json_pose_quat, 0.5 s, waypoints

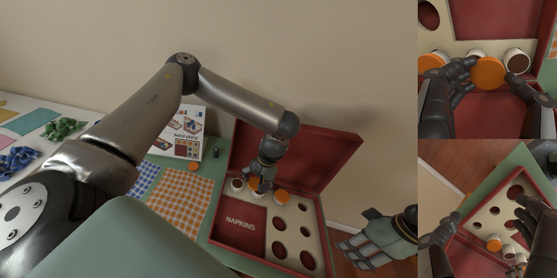R 419 -278 169, 2 0 -100, -89 46 -1, 85, tips 0 -52 145, 23 50 147, 0 50 147, -23 50 147. L 475 35 123, -1 1 -100, -14 99 1, 52, tips 0 36 145, 23 -25 147, 0 -34 147, -23 -25 147. Base. Head 32 46. Camera 124 40 682, 59 37 -72, 52 -85 0
{"right": {"position": [0.419, -0.278, 0.169], "rotation": [0.008, -0.518, 0.855, -0.003], "gripper": 0.085, "thumb": [0.000, -0.052, 0.145], "index": [0.023, 0.050, 0.147], "middle": [0.000, 0.050, 0.147], "ring": [-0.023, 0.050, 0.147]}, "left": {"position": [0.475, 0.035, 0.123], "rotation": [0.004, 0.068, -0.998, -0.005], "gripper": 0.052, "thumb": [0.000, 0.036, 0.145], "index": [0.023, -0.025, 0.147], "middle": [0.000, -0.034, 0.147], "ring": [-0.023, -0.025, 0.147]}, "base": [0.000, 0.000, 0.000], "head": [0.551, 0.799]}

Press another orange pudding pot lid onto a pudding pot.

{"right": {"position": [0.419, -0.277, 0.169], "index": [0.023, 0.051, 0.147], "middle": [0.000, 0.051, 0.147], "ring": [-0.023, 0.051, 0.147]}, "left": {"position": [0.487, 0.009, 0.111], "rotation": [0.003, 0.068, -0.998, -0.003], "gripper": 0.038, "thumb": [0.000, 0.019, 0.142], "index": [0.023, -0.015, 0.144], "middle": [0.000, -0.025, 0.145], "ring": [-0.023, -0.016, 0.145]}, "head": [0.548, 0.798]}
